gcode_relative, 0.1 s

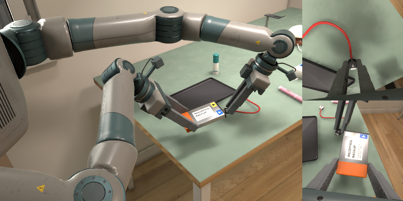R 521 314 100, 58 39 -72, 56 -83 0, 74. L 630 466 50, -47 -8 -88, 18 -98 -1, 21. Camera 685 -316 606, -34 76 -55, 93 34 -10

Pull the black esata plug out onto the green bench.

T1 G91 G1 X0.0 Y0.0 Z0.0 A0.0 B0.0 C0.0 S64.2
T2 G91 G1 X-1.0 Y0.1 Z-5.9 A-0.2 B-0.2 C-0.3 S0.0
